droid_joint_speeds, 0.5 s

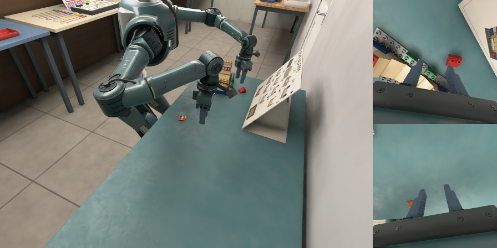R joints 121 106 -111 130 -91 102 42, 269 -423 151, 0 0 -100, -28 -96 0, 38. L joints 86 15 -96 74 -92 82 72, 522 48 58, 0 0 -100, 22 -97 0, 50. Torso joints 322. Base. Camera 171 -1013 632, 5 75 -66, 100 -1 5

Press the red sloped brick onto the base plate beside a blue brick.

[0.00, 0.00, 0.00, 0.00, 0.00, 0.00, 0.00, 0.65, -0.01, -0.08, 0.02, -0.09, 0.00, 0.01, 0.71, 0.55, 0.000, 0.000, 0.000, 0.000]
